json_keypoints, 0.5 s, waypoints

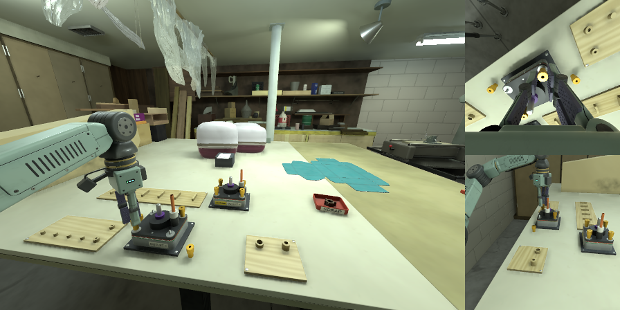R 681 84 94, 0 0 -100, 88 48 0, 18. Base. Camera 242 -35 377, 89 -36 -28, -37 -93 0
{"arm": {"points": [680.6, 84.5, 214.0, 664.0, 75.0, 94.0, 697.2, 93.0, 94.0]}, "base": [0.0, 0.0, 0.000]}

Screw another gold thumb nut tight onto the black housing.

{"arm": {"points": [681.3, 82.6, 213.0, 665.4, 85.6, 93.0, 696.9, 79.8, 93.0]}, "base": [0.0, -0.1, 0.000]}
